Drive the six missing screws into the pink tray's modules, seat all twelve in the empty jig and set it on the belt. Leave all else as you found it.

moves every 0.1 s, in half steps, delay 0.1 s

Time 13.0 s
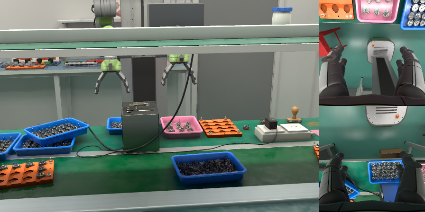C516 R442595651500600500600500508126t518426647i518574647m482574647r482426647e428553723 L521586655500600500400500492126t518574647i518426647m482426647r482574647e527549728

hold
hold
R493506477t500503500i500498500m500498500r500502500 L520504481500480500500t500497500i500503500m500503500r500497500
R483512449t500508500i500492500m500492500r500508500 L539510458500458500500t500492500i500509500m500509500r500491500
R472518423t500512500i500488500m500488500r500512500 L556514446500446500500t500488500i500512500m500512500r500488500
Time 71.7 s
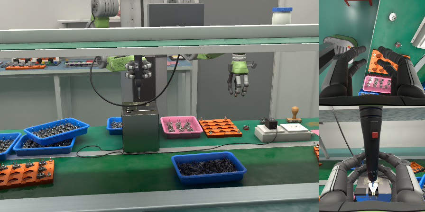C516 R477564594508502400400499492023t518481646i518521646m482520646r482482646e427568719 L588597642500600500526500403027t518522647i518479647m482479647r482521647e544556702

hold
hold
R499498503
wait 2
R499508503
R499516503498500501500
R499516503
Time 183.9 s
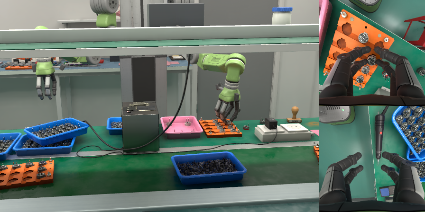C516 R374593624501600500501500400047t518469646i518531646m482531646r482469646e410557687 L572622621490599514585501553007t518513644i518490644m482482647r482518646e546557683

L499504503
hold
L499502503
L499502503
L501502502
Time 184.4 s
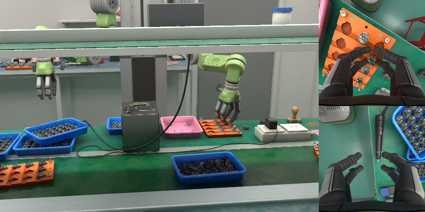C516 R374593624501600500501500400047t518469646i518531646m482531646r482469646e410557687 L572623621490599513585501553007t518513644i518490644m482482647r482518646e546558683

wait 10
L499500503
hold
L500498504t500502501i500497501m500506498r500494498
Lt500506502i500492502m500501499r500499499
Lt500508502i500489503m500497500r500503500
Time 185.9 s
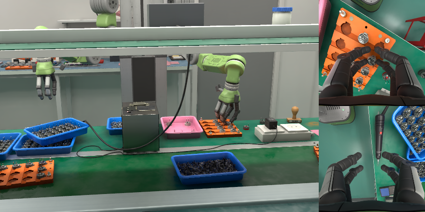C516 R374593624501600500501500400047t518469646i518531646m482531646r482469646e410557687 L572623621490599513585501553009t518513645i518489644m482482647r482518646e546558683

Lt500507501i500491502m500496500r500503500
Lr500503500
Lr500501500
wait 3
Lm500501500
hold
L499494503
L499480503
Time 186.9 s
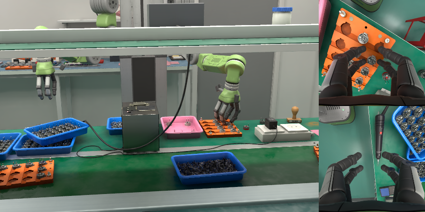C516 R374593624501600500501500400047t518469646i518531646m482531646r482469646e410557687 L572623621490599513585501553027t518521646i518479647m482478647r482522646e546558683

L496464502
L486460502503510501500
L467464505505524502500
L440478506508542503500
L412492507510560502500
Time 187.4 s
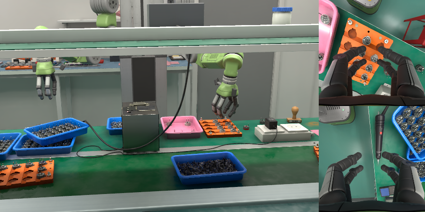C516 R375593625501600500501500400047t518469646i518531646m482531646r482469646e410557687 L568615622491598516589501546027t518521646i518479647m482479647r482522646e545556683

L394498506513572501500
L385498505515578500500
L380496505515580500500
L381496506516580497500
L387498504513576495500
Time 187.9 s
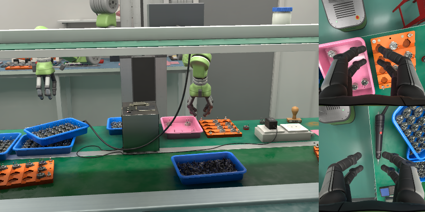C516 R374593624501600500501500400047t518469646i518531646m482531646r482469646e410557687 L540614623506595529598500480027t518521646i518479647m482479647r482522646e530552682

L397500502511568495500
L423504502509552496500
L451508503506534498500
L476512504502516499500
L494514500
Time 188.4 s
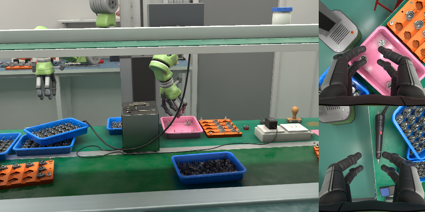C516 R374593624501600500501500400047t518469646i518531646m482531646r482469646e410557687 L516615624529591530572500430027t518521646i518479647m482479647r482522646e516549680

hold
L503502503
hold
hold
hold
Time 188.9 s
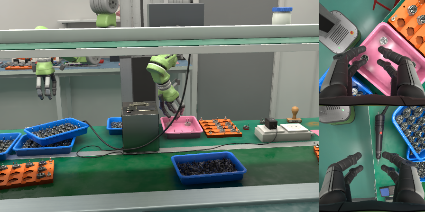C516 R374593624501600500501500400047t518469646i518531646m482531646r482469646e410557687 L515617624529591529571500429027t518521646i518479647m482479647r482522646e516550680

hold
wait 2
L502514504
L500528504
L500524504
L503512501
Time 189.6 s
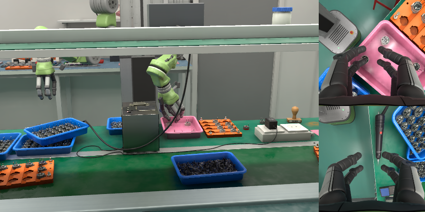C516 R374593624501600500501500400047t518469646i518531646m482531646r482469646e410557687 L515621624529591529571500429027t518521646i518479647m482479647r482522646e516552680

L504506500
L506504498
L512504493
L517502489m500499500
L520502485
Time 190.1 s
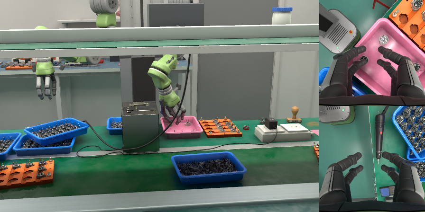C516 R374593625502600500501500400047t518469646i518531646m482531646r482469646e410557687 L517622622529591529571500429027t518521646i518479647m482480646r482522646e516553679

L520502485m500498501
L520502485
L519502488
L513502495
hold
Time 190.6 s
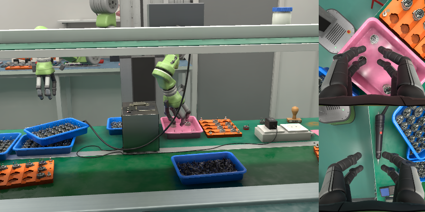C516 R374593625502600500501500400047t518469646i518531646m482531646r482469646e410557687 L521622618529591529571500429027t518521646i518479647m482478646r482522646e517551675

L503502503
hold
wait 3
L502484504
L502466504500498500500m500498502
L498458505498484501500m500500501
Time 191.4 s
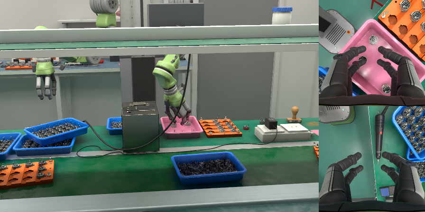C516 R374593624501600500501500400047t518469646i518531646m482531646r482469646e410557687 L521620618529591529571500429027t518521646i518479647m482478647r482522646e517551675

L496462510496464502500m500501499
L491478515493438503500
L486494519492418506500m500501499
L484500520491408504500
L484500518490410502500
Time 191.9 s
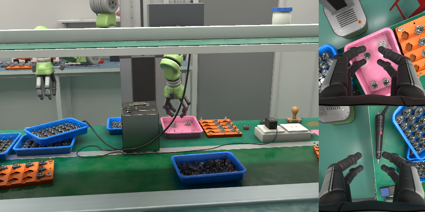C516 R374593624502600500501500400047t518469646i518531646m482531646r482469646e410557687 L518614621509594533597499475027t518521646i518479647m482479646r482522646e521550677

L487506514492428501500
L489512511496448502500
L496516506498472501500
L499516503498490501500
L501510502
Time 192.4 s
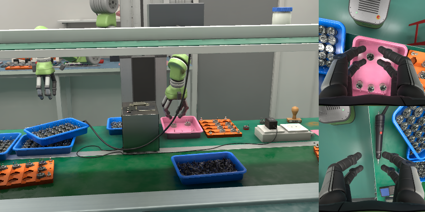C516 R374593625502600500501500400047t518469646i518531646m482531646r482469646e410557687 L514617623493596528597500525027t518521646i518479647m482479646r482522646e524559683

hold
hold
hold
hold
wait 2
L498514505
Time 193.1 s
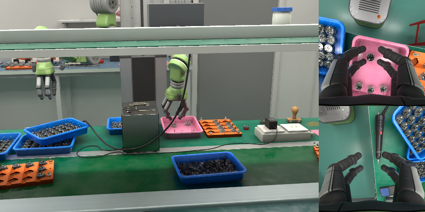C516 R374593624501600500501500400047t518469646i518531646m482531646r482469646e410557687 L514618623492596528597500526027t518521646i518479647m482479646r482522646e524560683

L494526507
L496530506
L500526504t500498500i500503500m500502500r500498500
L501516502t500496500i500505500m500505500r500495500
L503506501i500505500
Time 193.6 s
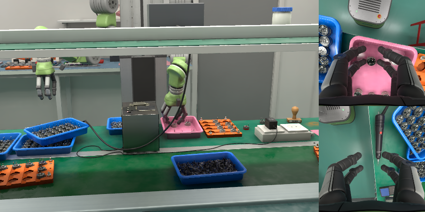C516 R374593624501600500501500400047t518469646i518531646m482531646r482469646e410557687 L513625624492596528597500526025t518521646i518480647m482479646r482521646e524562684

Lt500496500i500505500m500505500r500495500
Lt500496500m500499500r500501500
L501500502t500499500i500503499m500505499r500496499
Lt500497499i500507497m500509497r500491497
hold
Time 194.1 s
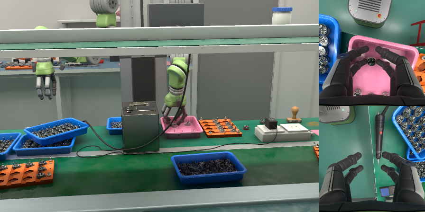C516 R374593625501600500501500400047t518469646i518531646m482531646r482469646e410557687 L513625624492596528597500526014t518515646i518486646m482481647r482519647e524562684

L501498502t500498499m500509497
L501480502t500499499
L503460501500502500500
L515450494500512500500
L532452484500524500500
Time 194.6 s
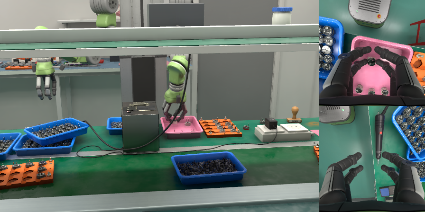C516 R374593624501600500501500400047t518469646i518531646m482531646r482469646e410557687 L514620624493596528597500524006t518513645i518491644m482482647r482518647e524561684

Re499502498 L563468465500546500500e510450457
L589488448500566500500
L604498437500576500500
L609500435499580498500
L607498434499582498500
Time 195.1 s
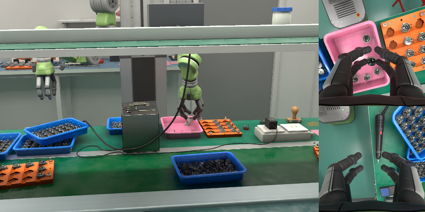C516 R374593624501600500501500400047t518469646i518531646m482531646r482469646e410557687 L535614611508596528596501470006t518513645i518491644m482482647r482518647e528550672

L598500439497576499500
L574512454497556499500
L547524472497536499500
L522530486497518499500
L507530497
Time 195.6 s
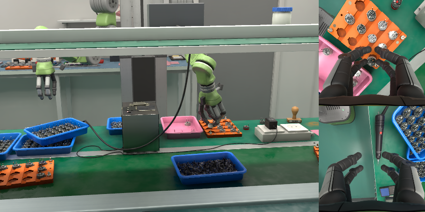C516 R374593624501600500501500400047t518469646i518531646m482531646r482469646e410557687 L556618598521596521568501426006t518513645i518491644m482482647r482518647e534542660

L501518502
hold
hold
hold
hold
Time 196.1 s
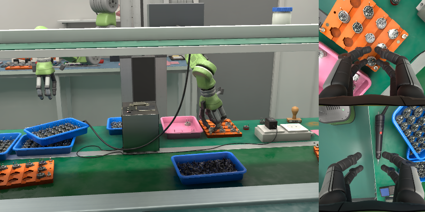C516 R374593624501600500501500400047t518469646i518531646m482531646r482469646e410557687 L556621597522596520567500426006t518513645i518491644m482482647r482518647e534542660

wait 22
L499500503500502500500
L499502503500504500500
L501502502500504500500
L501502502
hold
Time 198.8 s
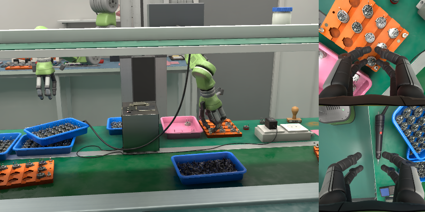C516 R374593624501600500501500400047t518469646i518531646m482531646r482469646e410557687 L556622597522596520565500424006t518513645i518491644m482482647r482518647e534542660

L500502504
L502502504
L502502504
hold
hold
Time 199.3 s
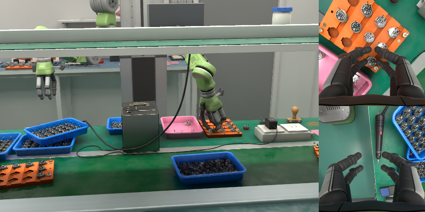C516 R374593624501600500501500400047t518469646i518531646m482531646r482469646e410557687 L556623597522596519565500424006t518513645i518491644m482482647r482518647e534542659

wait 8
L500498504
hold
L500498504t500502501i500497501m500506498r500494498
Lt500506501i500491502m500500499r500499499
Lt500508502i500488503m500497500r500503500
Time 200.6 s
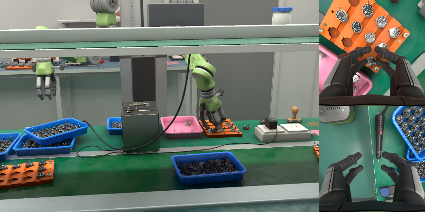C516 R374593624501600500501500400047t518469646i518531646m482531646r482469646e410557687 L556623598522596520565500424008t518514645i518490644m482482647r482518647e534543660

Li500490502m500496500r500503500
Lr500503500
Li500497500r500501500
hold
Li500499500
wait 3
L502494504
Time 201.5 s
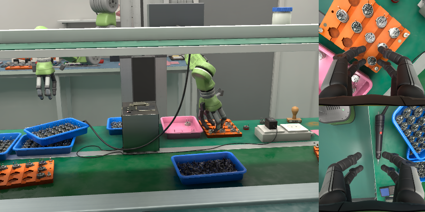C516 R374593624501600500501500400047t518469646i518531646m482531646r482469646e410557687 L556623598522596520565500424026t518521647i518479646m482478647r482522647e534543660

L502478504
L500464504499498498500
L492460512499488498500
L483466520502474499500
L468478533504452498500
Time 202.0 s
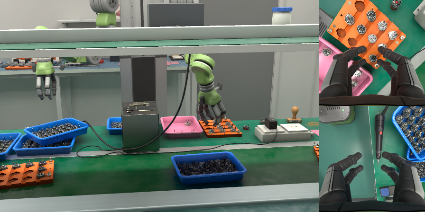C516 R374593624501600500501500400047t518469646i518531646m482531646r482469646e410557687 L554616599522596520570499429027t518521647i518479646m482478647r482522647e533543662

L456492545506432498500
L446500553507416497500
L441498555508408499500
L439498556509408501500
L441498555507408501500
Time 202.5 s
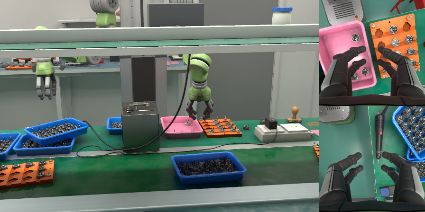C516 R374593624501600500501500400047t518469646i518531646m482531646r482469646e410557687 L540614612503594534600500493027t518521647i518479646m482478647r482522647e532546666

L444500552508410503500
L448500548509418505500
L463504535506438504500
L477510523503460503500
L488514512503480501500
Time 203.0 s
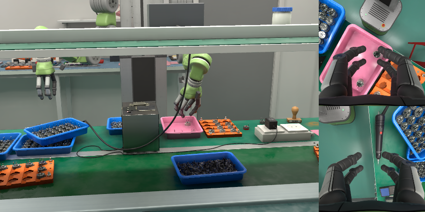C516 R374593625501600500501500400047t518469646i518531646m482531646r482469646e410557687 L526614623477592532580500560027t518521647i518479646m482478647r482522647e532556679

L497514503501494502500
L501508502
L501502502
L501500502500500500500
hold
hold
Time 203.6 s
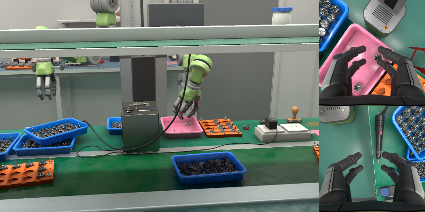C516 R374593624501600500501500400047t518469646i518531646m482531646r482469646e410557687 L525617623474591531577500564027t518521647i518479646m482478647r482522647e532559681

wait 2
L500514506
L499526509
L500522506
L501512502
L498508501
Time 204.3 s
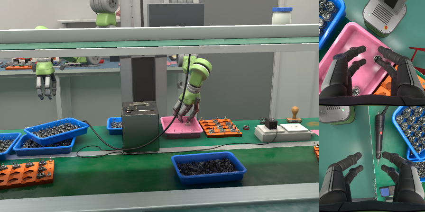C516 R374593624501600500501500400047t518469646i518531646m482531646r482469646e410557687 L525621624474591531577500564027t518521647i518479646m482478647r482522647e532561682

L497506499
L491502495
L485502491
L483502490r500501501
L481502491
